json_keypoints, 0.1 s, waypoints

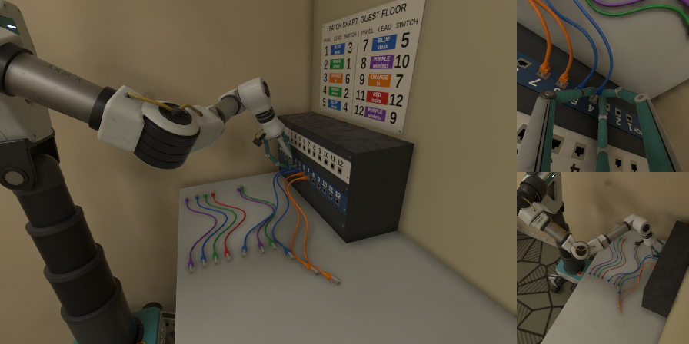R 703 88 923, 39 13 -91, -11 99 9, 6, tips 0 -20 198, 6 1 200, -2 1 199. Base. Camera 395 -685 1262, 22 89 -40, 96 -27 -6
{"arm": {"points": [655.6, 72.2, 1031.9, 704.4, 74.8, 921.5, 701.4, 100.6, 923.9], "thumb": [0.0, -20.4, 198.1], "index": [5.5, 0.9, 199.9], "middle": [-2.1, 0.7, 198.8]}, "base": [0.0, 0.0, 0.000]}

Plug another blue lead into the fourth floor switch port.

{"arm": {"points": [658.4, 77.8, 1032.8, 712.0, 72.7, 924.1, 709.6, 108.0, 927.1], "thumb": [0.0, -8.6, 194.9], "index": [-15.3, -8.4, 190.5], "middle": [14.3, -8.4, 191.0]}, "base": [0.1, 0.6, 0.000]}
